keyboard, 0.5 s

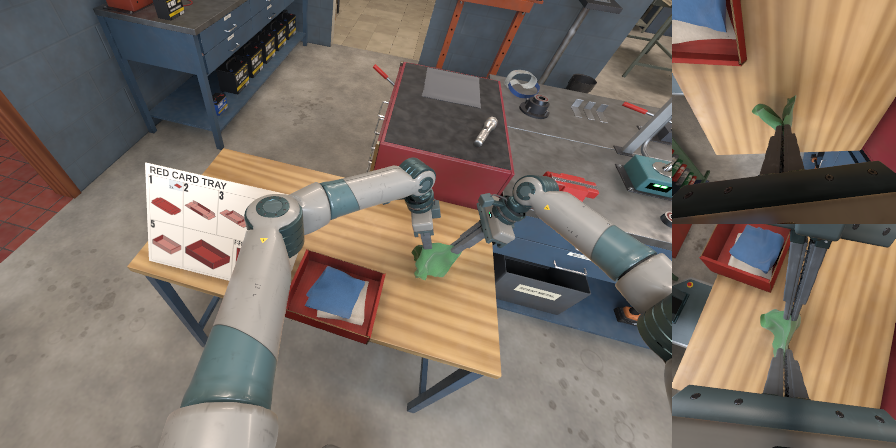R 403 705 503, -32 95 4, 10 -1 100, 4. L 320 706 513, 39 92 -5, 10 1 99, 3. Base. Camera 1650, 6 78 62, 100 -8 0

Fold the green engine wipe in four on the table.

R> a1 f1 s1 e4 z2 L> f1 w5 e4 z3
